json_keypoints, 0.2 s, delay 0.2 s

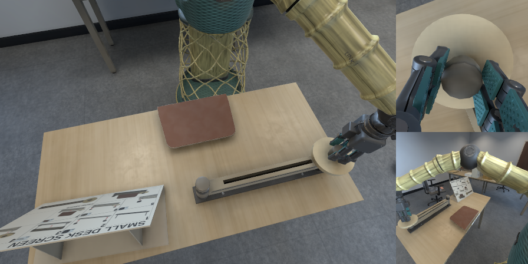R 827 296 897, 0 0 -100, 90 -43 0, 41. Base. Camera 1043 -153 1507, -46 2 -89, 7 100 -1
{"arm": {"points": [826.5, 296.5, 1017.2, 799.2, 309.3, 897.1, 854.3, 283.1, 897.3]}, "base": [0.0, 0.0, 0.000]}

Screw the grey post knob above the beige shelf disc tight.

{"arm": {"points": [826.4, 297.2, 1019.8, 797.5, 316.0, 899.4, 857.4, 276.3, 900.2]}}
